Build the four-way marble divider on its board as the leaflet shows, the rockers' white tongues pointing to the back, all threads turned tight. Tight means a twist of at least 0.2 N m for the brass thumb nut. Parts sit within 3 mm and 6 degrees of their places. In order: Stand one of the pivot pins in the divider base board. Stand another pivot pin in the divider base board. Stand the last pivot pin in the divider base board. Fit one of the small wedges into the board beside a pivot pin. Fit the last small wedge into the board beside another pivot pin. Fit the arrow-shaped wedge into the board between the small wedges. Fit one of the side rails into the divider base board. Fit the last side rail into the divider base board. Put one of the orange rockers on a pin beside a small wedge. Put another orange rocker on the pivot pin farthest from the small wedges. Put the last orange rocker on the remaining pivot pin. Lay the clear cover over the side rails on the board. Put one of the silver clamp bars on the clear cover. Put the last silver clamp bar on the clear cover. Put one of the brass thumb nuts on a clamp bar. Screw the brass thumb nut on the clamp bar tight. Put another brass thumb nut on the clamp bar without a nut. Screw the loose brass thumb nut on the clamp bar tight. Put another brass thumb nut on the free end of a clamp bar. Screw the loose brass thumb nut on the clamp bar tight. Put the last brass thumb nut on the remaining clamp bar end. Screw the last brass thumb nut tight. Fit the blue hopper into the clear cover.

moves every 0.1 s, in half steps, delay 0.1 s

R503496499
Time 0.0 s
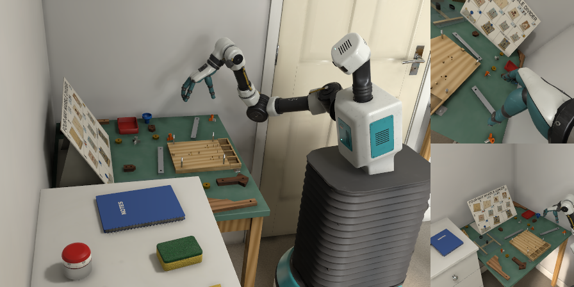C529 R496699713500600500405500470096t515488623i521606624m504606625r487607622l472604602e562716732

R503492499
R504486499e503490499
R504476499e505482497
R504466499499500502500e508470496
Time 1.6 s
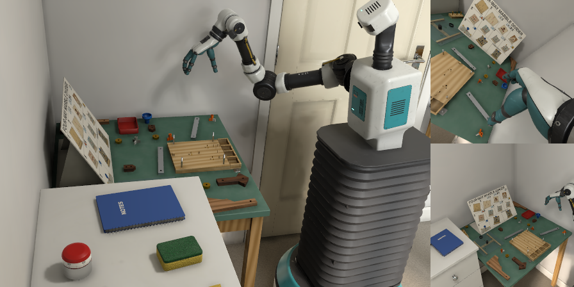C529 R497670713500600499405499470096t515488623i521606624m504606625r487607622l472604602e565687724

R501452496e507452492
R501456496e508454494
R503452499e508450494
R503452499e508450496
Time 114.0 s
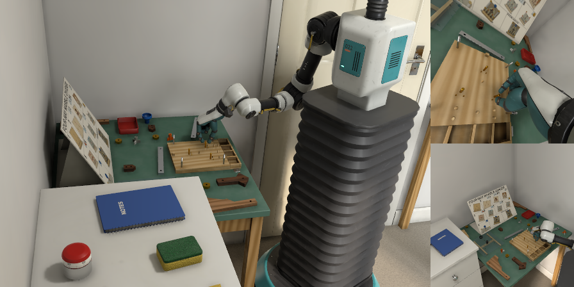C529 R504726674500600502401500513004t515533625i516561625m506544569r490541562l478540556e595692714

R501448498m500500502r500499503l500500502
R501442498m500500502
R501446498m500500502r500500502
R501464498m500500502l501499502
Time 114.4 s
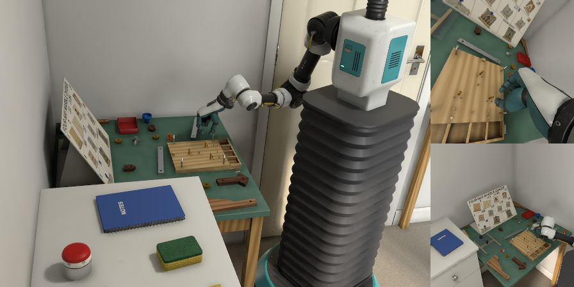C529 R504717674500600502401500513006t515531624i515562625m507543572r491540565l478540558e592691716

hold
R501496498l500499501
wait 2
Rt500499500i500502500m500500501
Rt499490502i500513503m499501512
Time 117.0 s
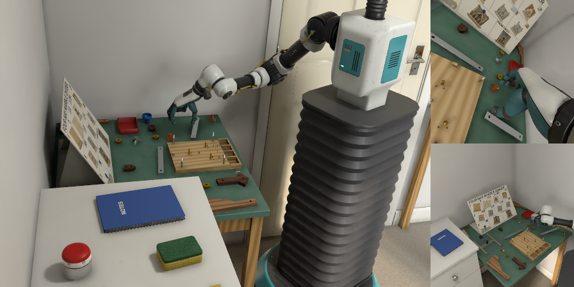C529 R479715691500599511400501498055t515513624i523581625m506584625r491540566l479539560e570674733

R397502570511480504500t500502500m500496500
R397504570511482504500t501509499i500494499m500497499r499500499l500500499
R408514563510484503500t500502500i500499500m500498500r499500500l499500500
R428526548508486502500t501510498i500495499m500494499r500500499l500500499
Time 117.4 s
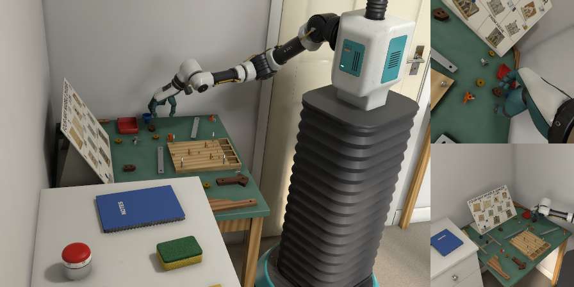C529 R458716706498598519401501485043t515518624i523575625m506577625r490540566l479539559e559669729

R460540527505492504500t500497501i501502501m500500501r500500501l500500501
R487544506t500496500l501500500
R503530497
Ri500501500
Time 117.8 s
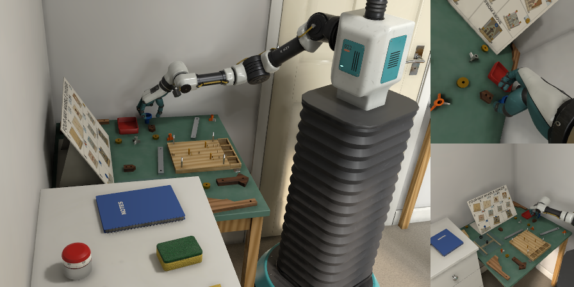C529 R447723713496598522402500479040t515520624i524575626m506575625r490540566l479539560e553670720

hold
hold
R503498499
hold
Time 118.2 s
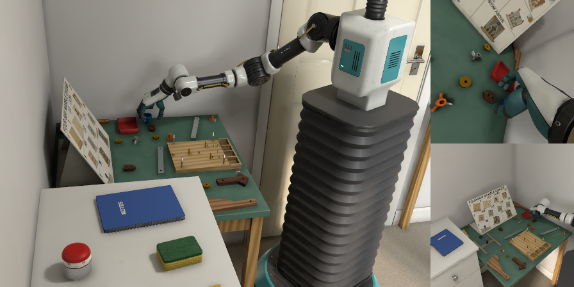C529 R448725713495597522402500479044t515517624i524576626m506576626r490540566l479539559e553671719

R504510499
R504532499
R506548500
R504544501
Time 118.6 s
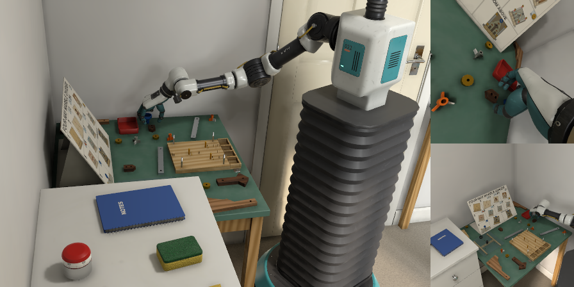C529 R448730713495598522402500479044t515517624i524576626m506576626r490540566l479539559e553671718

R503528499502500501500
R503512499
hold
hold
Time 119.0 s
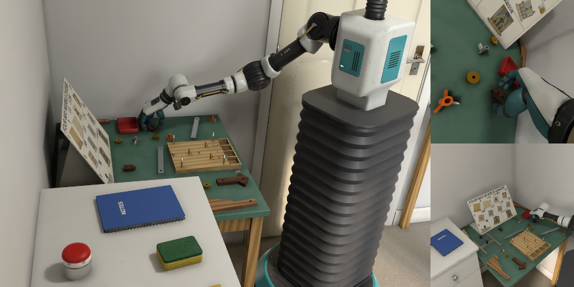C529 R448735713495597522402500479044t515517624i524576626m506576626r490540566l479539559e553673714

hold
Rt500505501i500494500m500495500
hold
Rt500505500m500494500
Rt500505500i500494500m500494500
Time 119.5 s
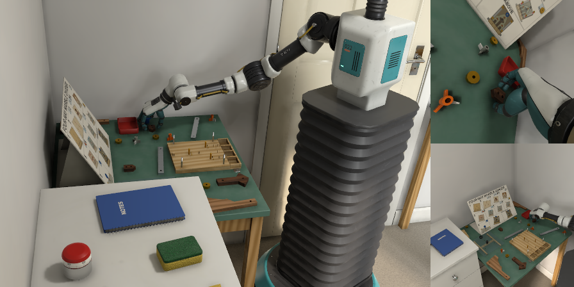C529 R448735713495597522402500479037t515520625i524573626m506572626r490540566l479539559e553673714

Rt500505500i500494500m500494500
Rt500504500i500493500m500494500
Rt500505500i500493500m500494500
Rt500500499i500493499m500499499
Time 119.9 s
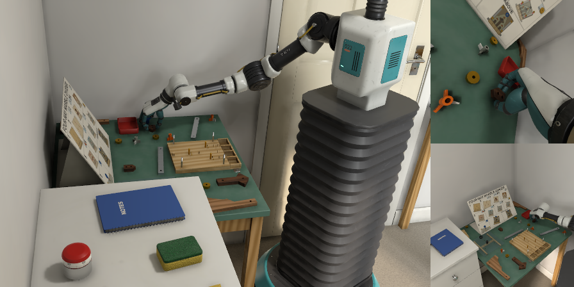C529 R448735713495597522402500479026t515525625i524568626m506566626r490540566l479539559e553673714

Rt500503499i500497499m500498499
Rt500508498i499497498m500496498r500500498l500500499
Rt501510498i499498499r500500497l500500497
Ri499497499r500500497
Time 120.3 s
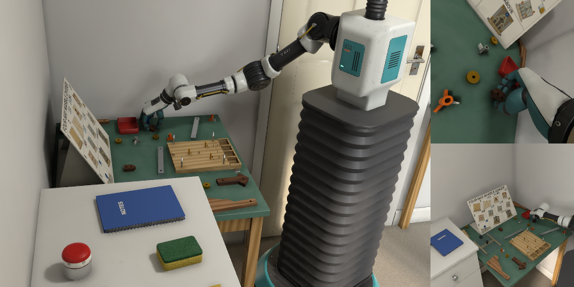C529 R448735713495597522402500479025t515525624i524565625m506564625r490540566l479539559e553673714

Rt501507499r500500497l501500497
Rr500500497
hold
Rr500501498l500501498
R502476501
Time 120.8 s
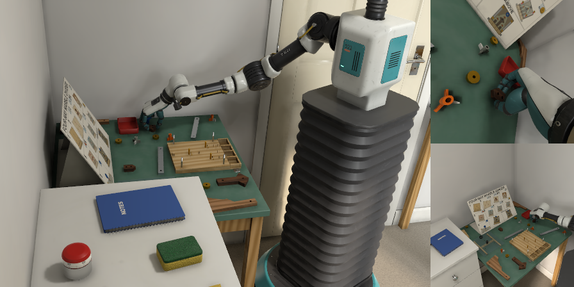C529 R448735713495597522402500479024t515525625i524565625m506564625r490540561l479539555e553673714

R502440501
R506404487500506500500r500501499
R519388468500518500500
R534406435500532500500
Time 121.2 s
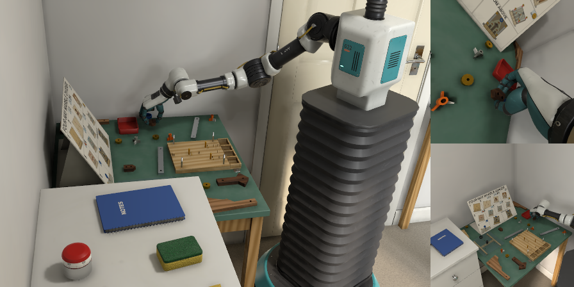C529 R448726713496597522402500480024t515525625i523565625m506564625r490541560l479540554e554671719

R551446401500548500500
R561482377500558500500
R564494367500562500500
R564496367501562498500
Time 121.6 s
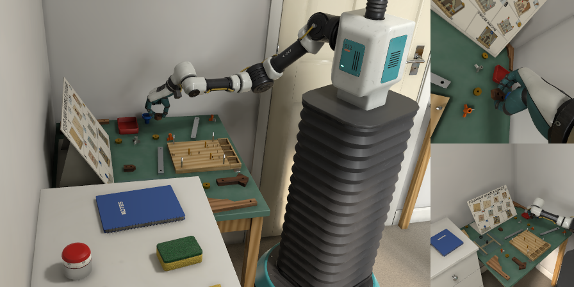C529 R457714696501597523400499509024t516525625i523565625m506564625r490541559l479540554e556677710

R565498370501562498500
R567498370501562498500
R566496374502560501500
R559496383502554501500
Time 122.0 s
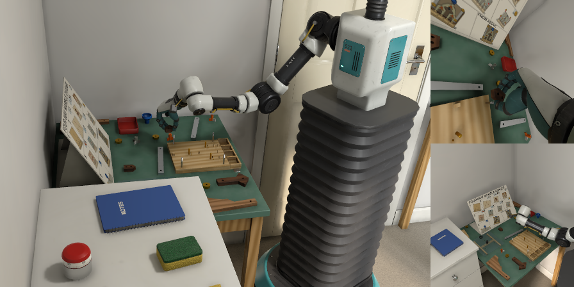C529 R470714671511597520413500549024t516525625i523565625m506564625r490541559l479540554e559683680

R552496399501546498500
R538496428501534498500
R520496464
hold
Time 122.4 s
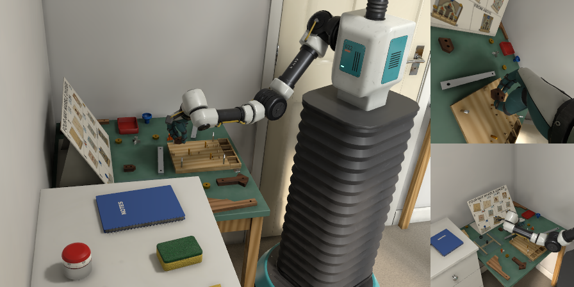C529 R480714651517597516433500574024t516525625i523565625m506564625r490541559l479540554e561679660

hold
hold
hold
Rt500508498i500497500
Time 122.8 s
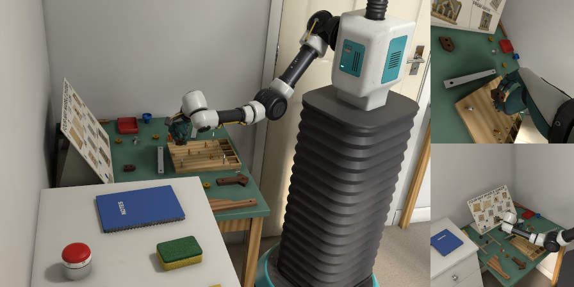C529 R481714650517597516435500576024t516525625i523565625m506564625r490541559l479540554e561678658

R504496499
hold
hold
hold
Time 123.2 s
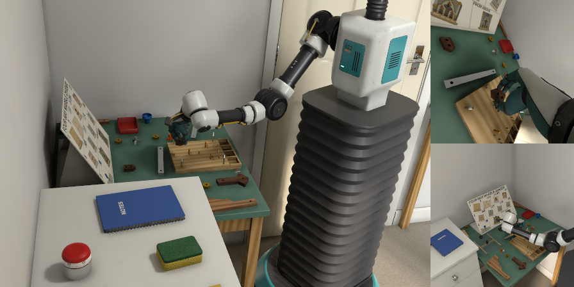C529 R481714650517597516435500576024t515526624i524566626m506564625r490541559l479540554e561678658

B500500499
B499504491
B497512477
B495520460
B493527447
